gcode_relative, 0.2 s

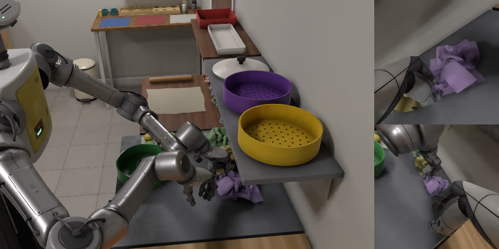R 610 -181 103, 0 0 -100, 77 64 0, 30, tips 15 28 134, 25 74 135, 6 74 135, -11 74 131. L 713 12 15, 0 0 -100, -99 -17 0, 0, tips 17 -41 133, 17 -63 134, 7 -49 68, -11 -46 61. Base. Camera 524 -1027 919, 6 84 -54, 100 -9 -3

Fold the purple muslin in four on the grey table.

T1 G91 G1 X0.0 Y0.0 Z0.0 A0.0 B0.0 C0.0 S29.7
T2 G91 G1 X0.0 Y0.0 Z0.0 A0.0 B0.0 C0.0 S2.0
T2 M100 (index) 0.0 -1.6 0.2
T2 M100 (middle) 0.1 -0.5 1.4
T2 M100 (ring) 0.0 0.8 2.0
